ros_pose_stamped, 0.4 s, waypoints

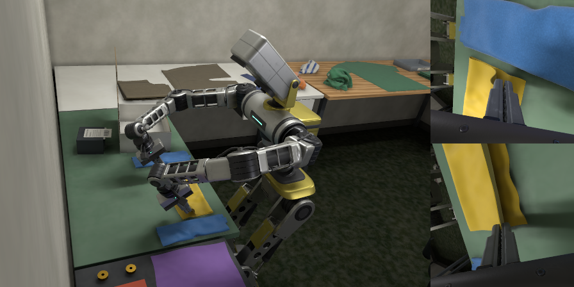R 423 -139 40, -54 18 -82, 84 -1 -55, 2. L 411 118 40, -54 -6 -84, 84 -1 -54, 2. Base. Camera 790 1038 895, -38 -78 -50, -92 38 11
right_pose: {position: {x: 0.4231, y: -0.1386, z: 0.0398}, orientation: {x: -0.696, y: -0.653, z: 0.141, w: 0.261}}
right_gripper: {position: 0.0019}
left_pose: {position: {x: 0.4111, y: 0.1178, z: 0.0402}, orientation: {x: -0.674, y: -0.682, z: 0.222, w: 0.177}}
left_gripper: {position: 0.0019}
base: {forward: 0.0000, left: 0.0000, turn_left: 0.000}

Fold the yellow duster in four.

right_pose: {position: {x: 0.4280, y: -0.1386, z: 0.0292}, orientation: {x: -0.694, y: -0.650, z: 0.150, w: 0.270}}
right_gripper: {position: 0.0030}
left_pose: {position: {x: 0.4156, y: 0.1175, z: 0.0295}, orientation: {x: -0.670, y: -0.679, z: 0.232, w: 0.190}}
left_gripper: {position: 0.0029}
